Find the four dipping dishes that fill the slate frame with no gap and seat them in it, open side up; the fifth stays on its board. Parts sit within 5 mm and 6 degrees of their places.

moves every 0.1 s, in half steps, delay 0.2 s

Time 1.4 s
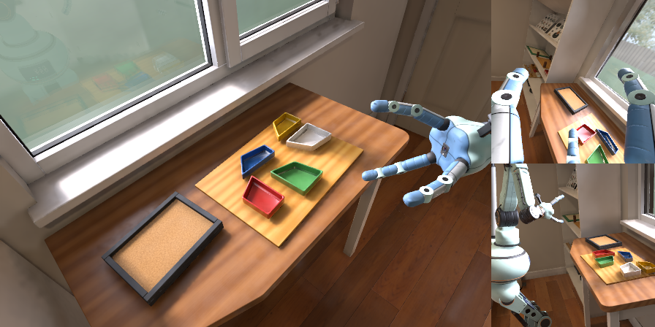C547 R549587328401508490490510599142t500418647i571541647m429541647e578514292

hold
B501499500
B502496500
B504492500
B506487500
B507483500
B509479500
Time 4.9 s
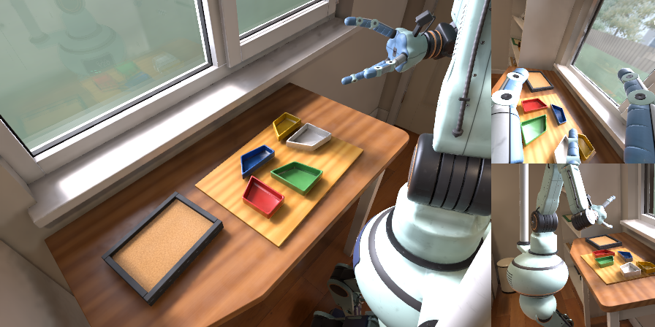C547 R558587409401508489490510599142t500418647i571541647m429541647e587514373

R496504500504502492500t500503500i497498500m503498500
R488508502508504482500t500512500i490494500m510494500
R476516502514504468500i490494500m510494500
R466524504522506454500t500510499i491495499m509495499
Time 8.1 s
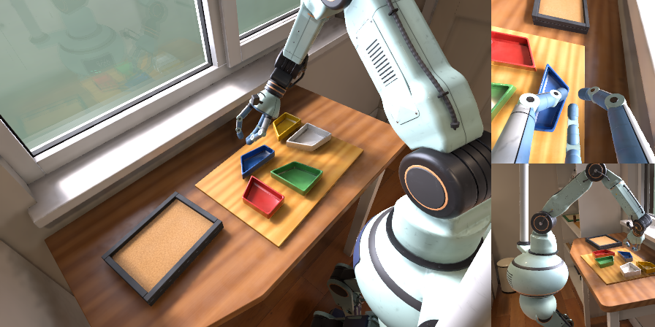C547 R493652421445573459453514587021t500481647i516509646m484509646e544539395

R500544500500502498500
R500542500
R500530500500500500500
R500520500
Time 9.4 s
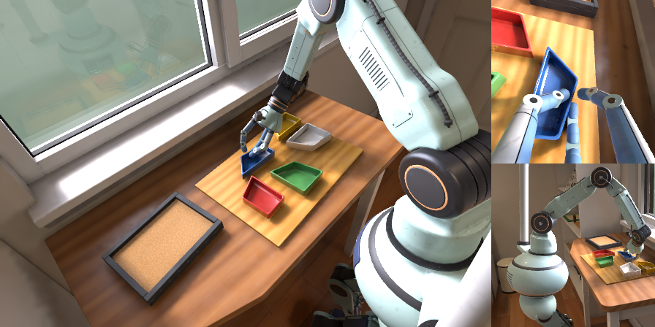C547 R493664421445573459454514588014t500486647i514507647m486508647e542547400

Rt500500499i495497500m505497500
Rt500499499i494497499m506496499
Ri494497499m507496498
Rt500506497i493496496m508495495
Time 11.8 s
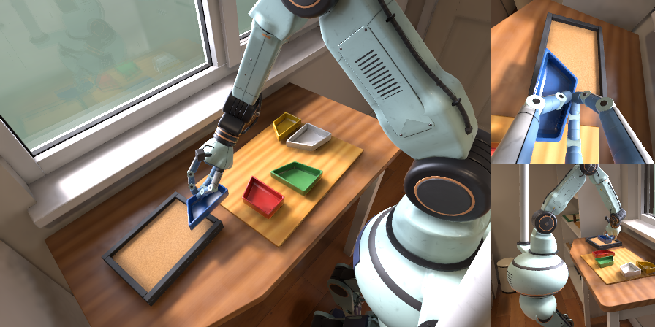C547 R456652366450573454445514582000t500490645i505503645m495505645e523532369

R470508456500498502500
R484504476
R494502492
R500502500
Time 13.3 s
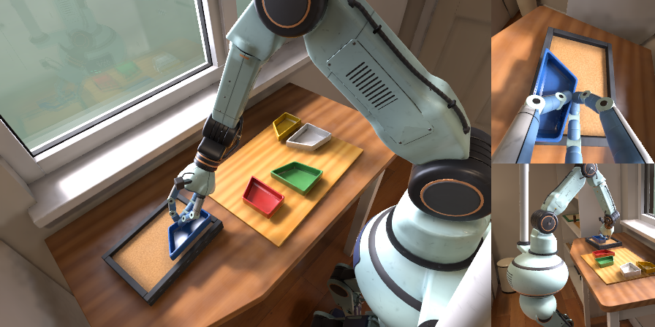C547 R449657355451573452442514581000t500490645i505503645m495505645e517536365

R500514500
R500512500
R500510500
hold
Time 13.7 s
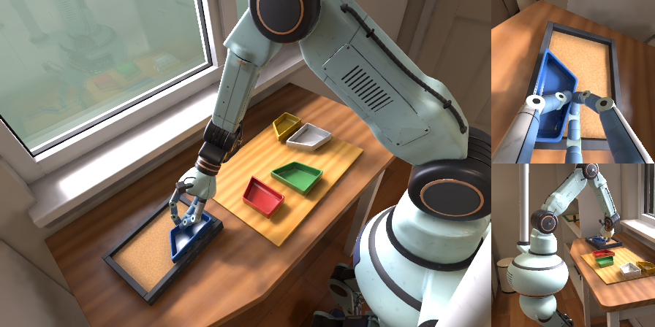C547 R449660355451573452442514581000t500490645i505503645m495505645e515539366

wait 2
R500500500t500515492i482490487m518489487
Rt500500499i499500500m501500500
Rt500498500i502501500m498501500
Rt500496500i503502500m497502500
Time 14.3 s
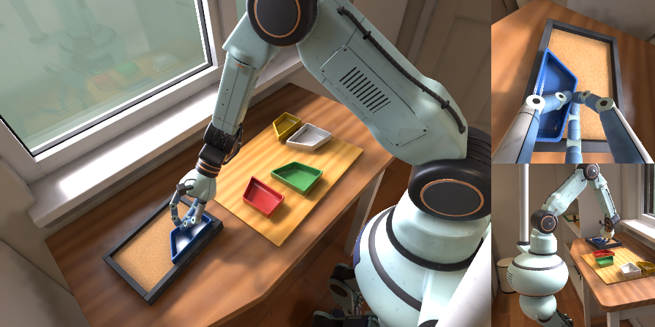C547 R449661355451573452442514581001t500489646i506504646m495505646e515539366

Rt500493500i508504500m492503500
Rt500492500i508504500m492503500
Rt500497501m492502501
hold
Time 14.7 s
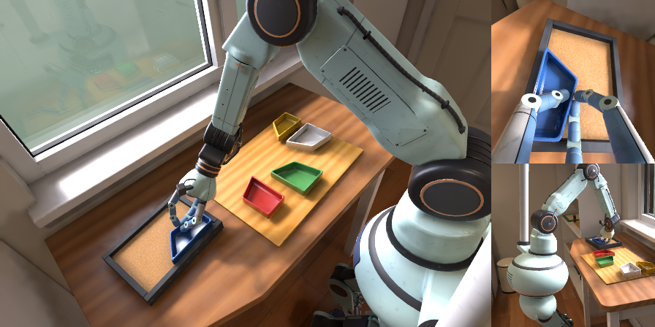C547 R449661355451573452442514581015t500481646i512507646m488508646e515539366

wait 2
Rm497501501
Rm496501501
hold
R500486502500500502500m496501501
R498460504502500504500m496501501
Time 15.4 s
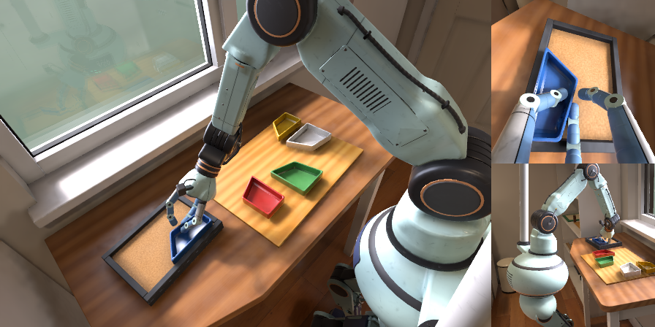C547 R449661355451573452442514581019t500482647i515509646m486509646e515539366

R500446506502500506500m499500500
R506450506502502506500m501500500
R518464516502506500500
R538480532500510492500
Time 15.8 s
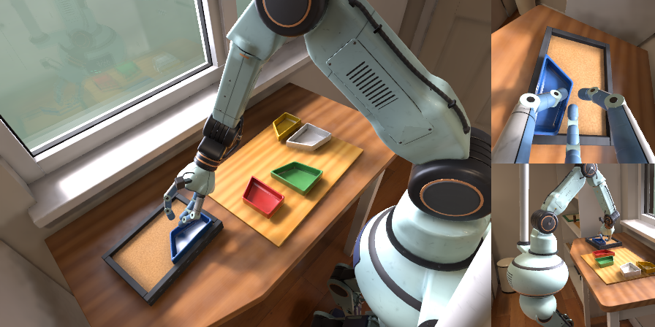C547 R449653356448572453442511581021t500481647i515509646m482510647e520532364

R560490552498518484500
R580496570496524478500
R592498578494528476500
R596500582496532476500
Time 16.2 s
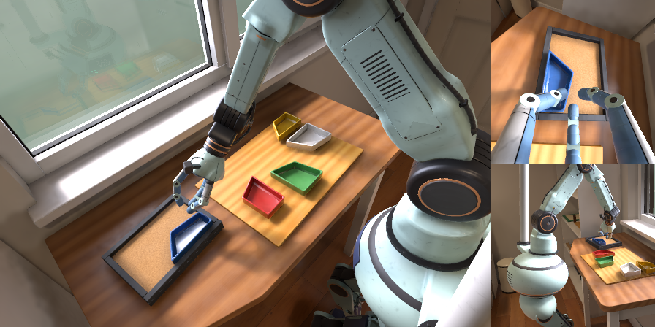C547 R459649365449576459452515587021t500481647i515509646m483510647e529527366

R596500584496534476500
R594500584496534476500
R596502586498536476500
R596502586500538476500
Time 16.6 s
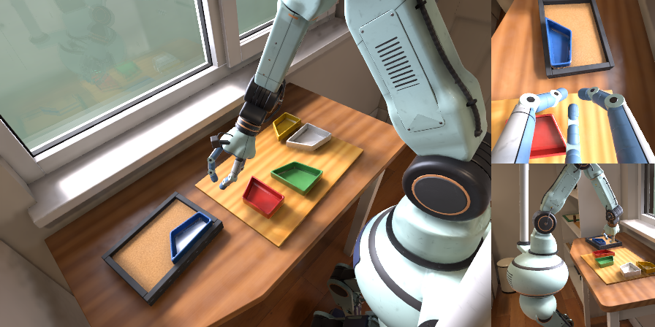C547 R483649385454583468482526595021t500481647i515509646m484510647e539522370

R596500586500538476500
R596500586500536478500
R596502586500536480500
R596504588500538480500
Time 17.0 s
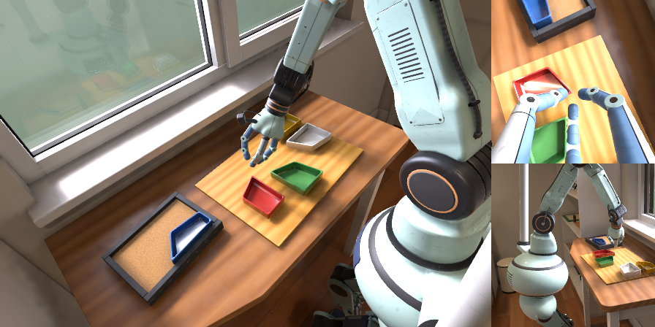C547 R504649404460590480513527595021t500481647i515509646m484510647e548520373

R596506588502538478500
R594508586502536478500
R594510586502536480500
R596514588504536482500
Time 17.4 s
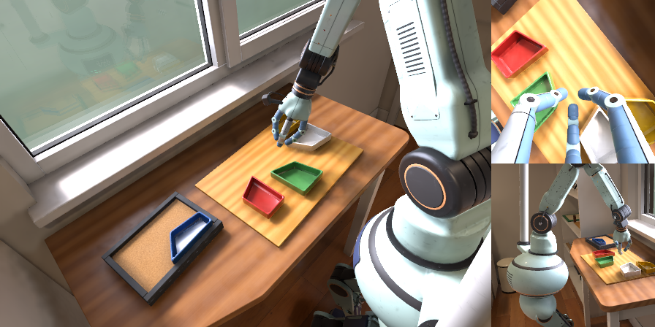C547 R523650420468594488539524589021t500481647i515509646m484510647e555521379

R588514582504532482500
R580512572504528484500
R562510556504522488500
R540508538504514490500
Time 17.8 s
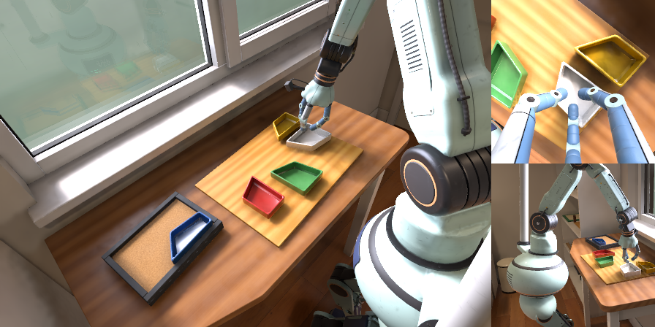C547 R543652438478597497563517576021t500482647i515509646m484510647e561525386

R520506520502506494500
R506504508
hold
R500502500
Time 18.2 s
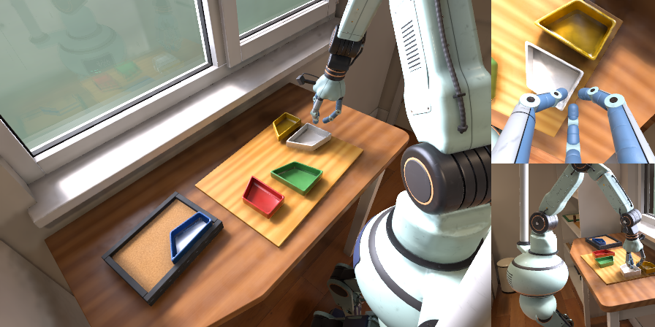C547 R551654445483599500570512570021t500482647i515509646m484510647e563526389

hold
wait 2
R498506500502502500500
R498514500
R498522500
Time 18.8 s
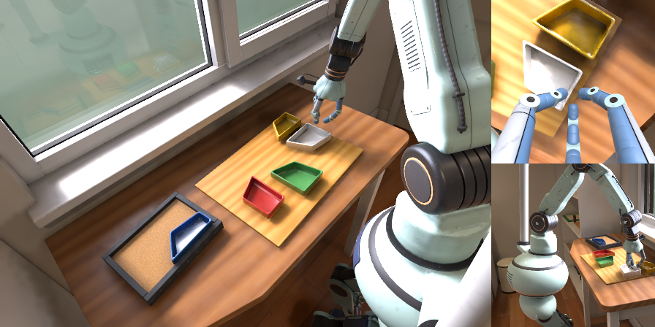C547 R551654445483599500570512570021t500482647i515509646m484510647e562526389

R498526500
R500528500
R500526500
R500522500
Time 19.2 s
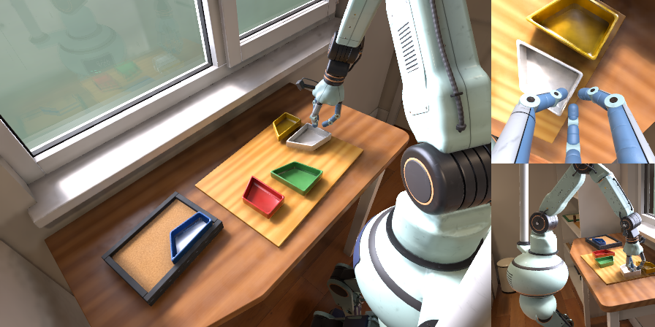C547 R551659445483599501570512570021t500482647i515509646m484510647e562529392

R500514500
hold
hold
hold
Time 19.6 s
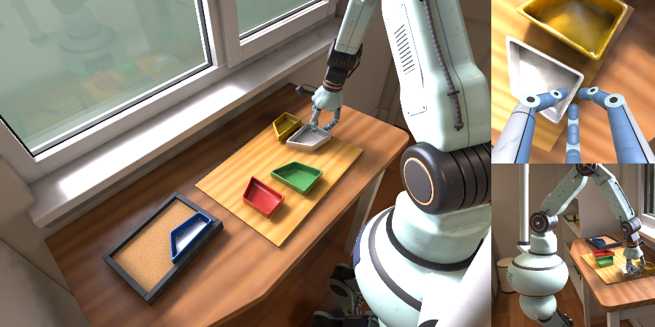C547 R551663445483599501570512570021t500482647i515509646m484510647e561531394

Rt500505500i496498501m505497500
hold
Rt500505500i496498500m505497499
Rt500505500i495497500m506497500
Rt500505500i495497500m505497500
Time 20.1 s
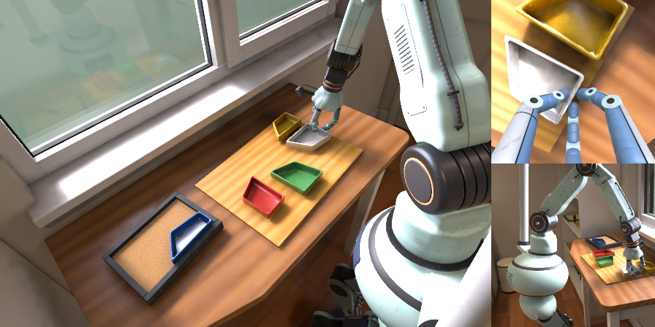C547 R551663445483599501570511570011t500487647i512507647m488507647e561531394

Rt500501500i495497500m505497500
Rm506496499
Rt500509496i492495495m509494495
R500502500t500521489i479487484m521487484
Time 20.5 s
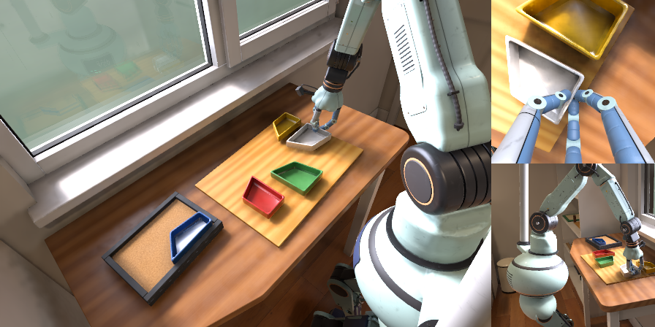C547 R551663445483599501570511570005t500487648i508505648m492506648e561531394

Rt500530480i469481470m530481470
R500486500t500531478i468480468m531480468
R500458500i467480467m532480467
R498440498m531479468
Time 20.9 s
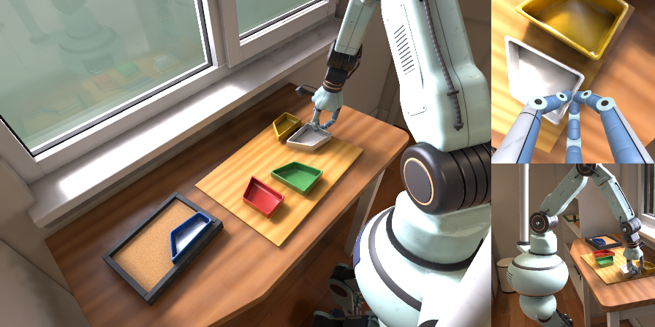C547 R551662445483599501570511570000t500490647i506504646m496505646e561531394

R494440494t500529479
R482452486
R462466474
R440480458
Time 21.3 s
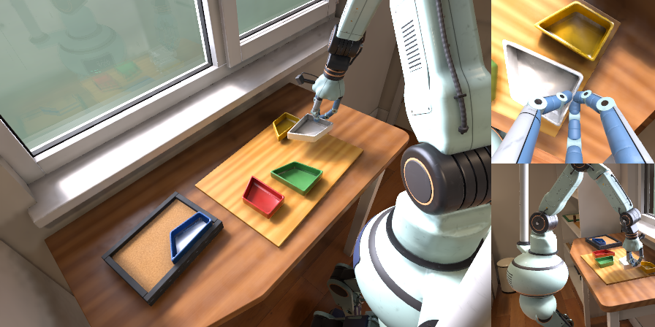C547 R548650443483599502571511570000t500491646i506504646m496505646e562524386

R420490442498498500500
R408496432
R404498432
R404498432
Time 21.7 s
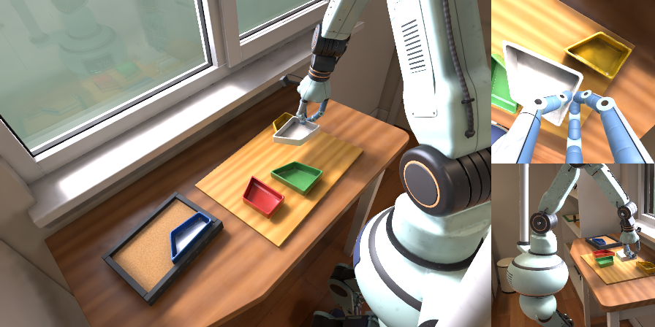C547 R533648432484599501570511571000t500491646i506504646m496505646e555520377

R406498430
R404498430
R402500430498498502500
R402500430
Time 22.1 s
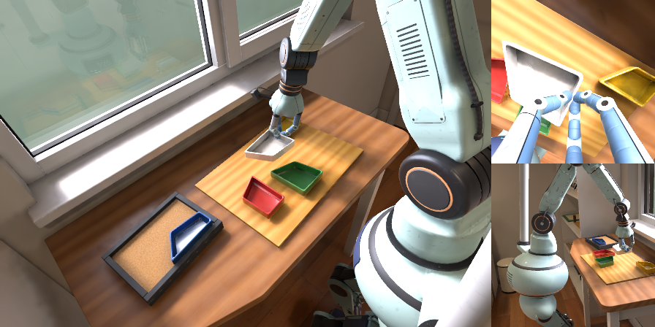C547 R511648418484599501570511571000t500491646i506504646m496505646e548518369

R404498430
R406498432
R404500430500498500500
R404504432
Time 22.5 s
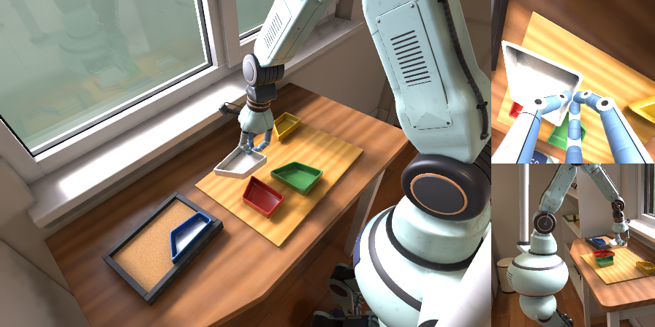C547 R490648402484599501569511571000t500491646i506504646m496505646e540519363

R402506430
R404506430
R404506430
R410508434498498502500
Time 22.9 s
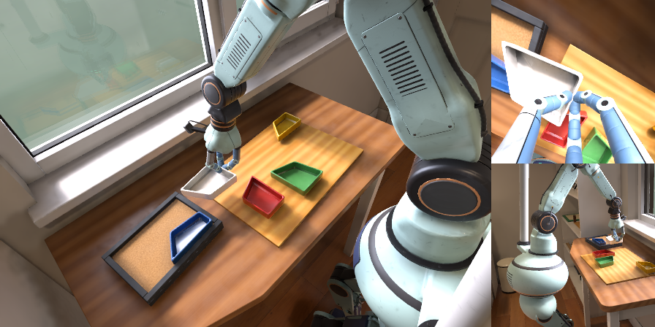C547 R469649387484599501569510572000t500491646i506504646m496505646e530523358

R420508442
R438504456
R462502472
R480502486
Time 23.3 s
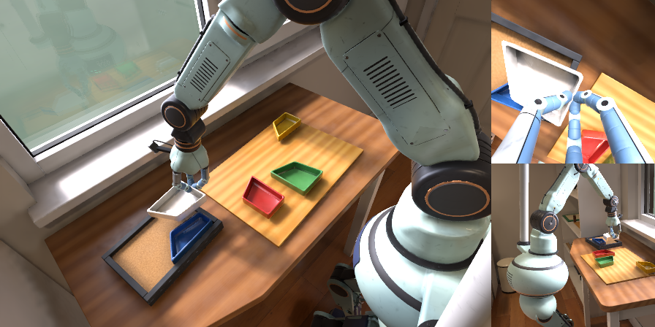C547 R451651375484599501568510572000t500491646i506504646m496505646e520529354

R492502496
R498502500498500502500
hold
hold
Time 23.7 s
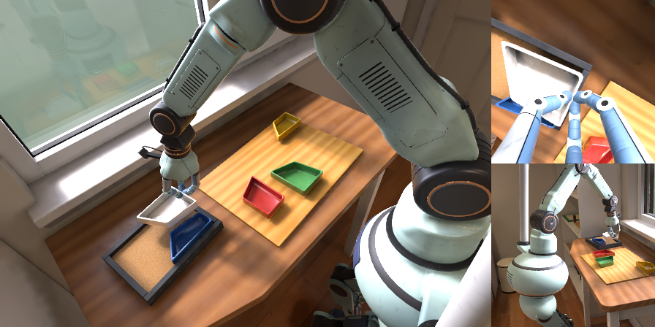C547 R448651373483599500568511572000t500491646i506504646m496505646e518530354

hold
R498504500500504504500
R496510500500506506500
R498514500500504504500
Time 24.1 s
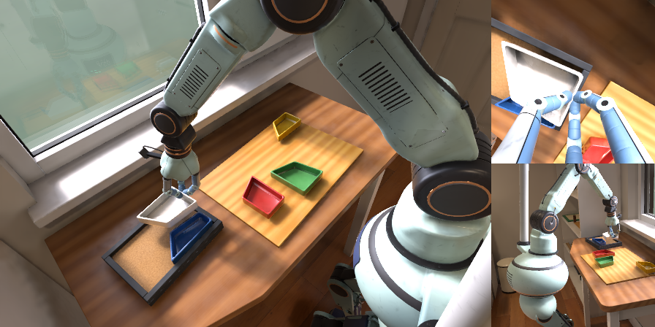C547 R448652373482598501569512571000t500491646i506504646m496505646e518530354

R500516500
R502518500
R500518500
R500518500
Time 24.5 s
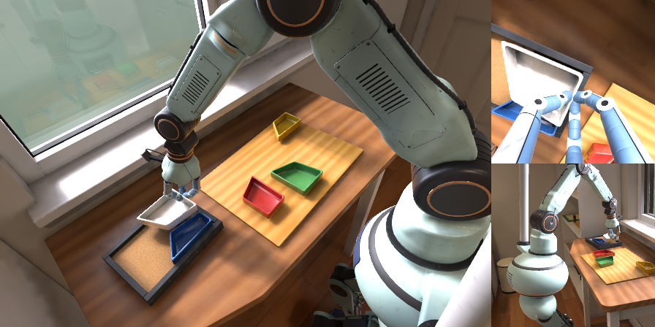C547 R448656373481598501570513570000t500491646i506504646m496505646e517532354

R500518500
R500516500
R500512500
R500508500
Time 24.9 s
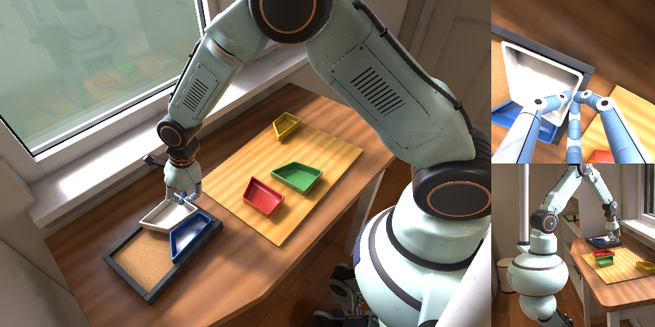C547 R448660373481598501570513570000t500491646i506504646m496505646e515534355

R500504500
hold
hold
R500500500
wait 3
R500498500
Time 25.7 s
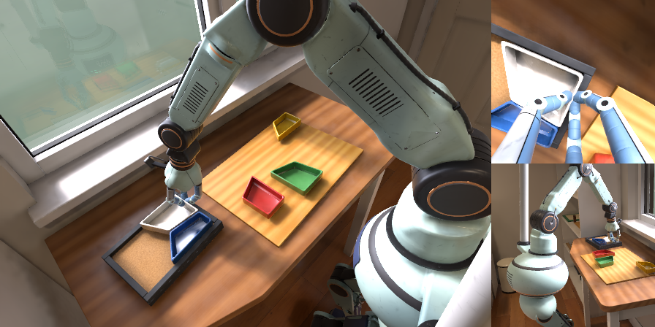C547 R448661373481598501570513570000t500491646i506504646m496505646e514534355

hold
Ri468480468m530479468
Rm529479468
R500500500t500521487i477485480m521484480
Rt500507497i494495495m505495495
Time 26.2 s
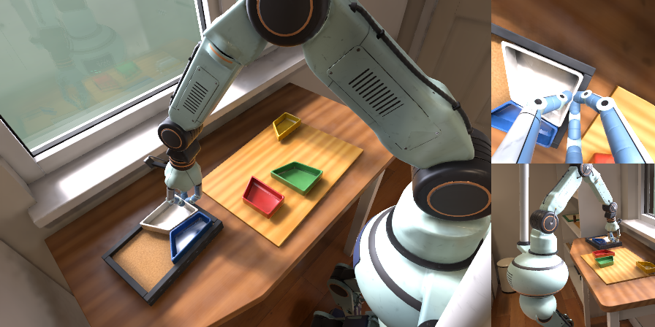C547 R448661373481598501570513570000t500491646i506504646m496505645e514534355

Rt500499500i504500500m496501500
Rt500497500i506501500m494502500
Rt500495499i508502500m491503500
Rt500491499i510504500m487504501
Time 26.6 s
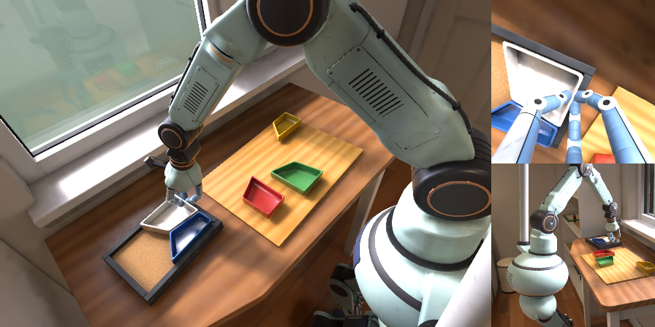C547 R448661373480598501570513570005t500488647i509505646m494507645e514534355

Ri508504501m488503502
Rt500497500i504503501m494501501
Ri501501501
Rm497500502
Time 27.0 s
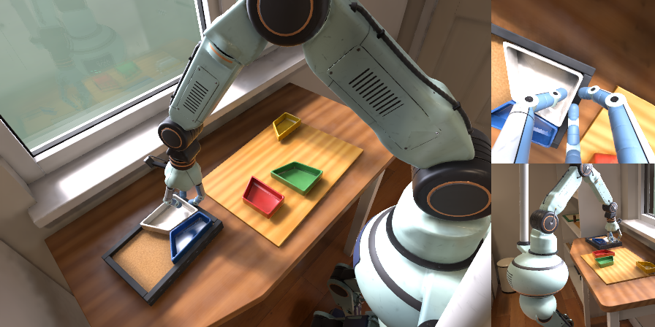C547 R448660373480598501570513570023t500480646i518509647m484509645e515534355

Rt500501501i499500500
Rm498501502
Ri499500500
R500496500i499500500m497501502
R502476502502500504500i498500500m498501502
R504454504504500506500i499500500
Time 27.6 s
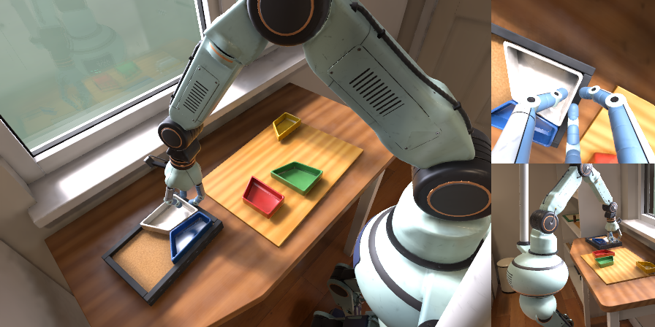C547 R448660373480598501570513570022t500482647i517509647m484509647e515534355

R506448504504496506500m501499500
R508458506504490506500m502499499
R514474512508476502500
R522488522514460496500
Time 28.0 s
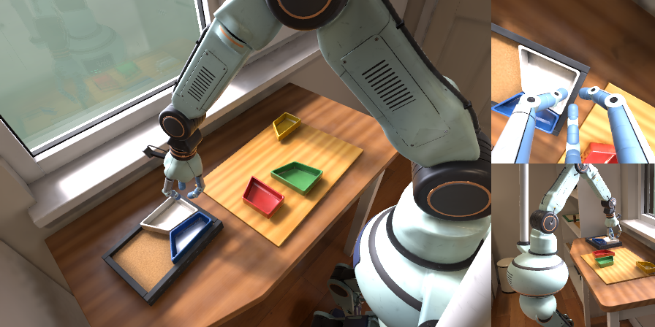C547 R449650374476597503567514573021t500482647i516509647m483509648e521527353

R532494532520446492500
R540500536522434488500
R544500538522428486500
R544500542522424484500
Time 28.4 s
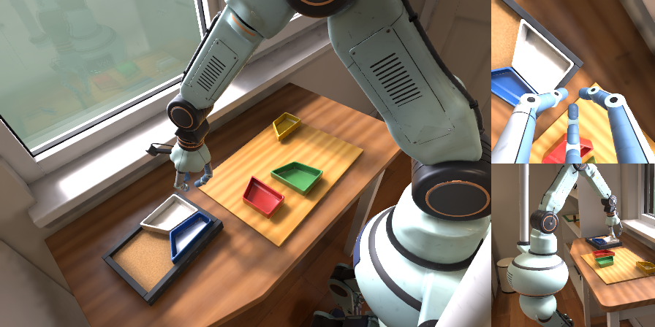C547 R456649380479598507533500594021t500482647i516509647m484509647e525525354

R546500542522424484500
R546500542520426482500
R546500542518424480500
R544500544518424480500
